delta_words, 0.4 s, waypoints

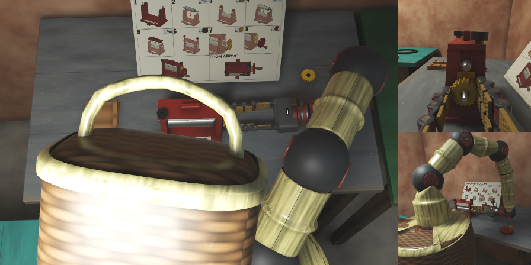R 94 1341 603, -99 10 -3, -4 -8 100, 38. Base. Camera 1414, 0 92 39, 100 0 0

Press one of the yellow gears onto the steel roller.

R left 5 tipaway 0 close 9
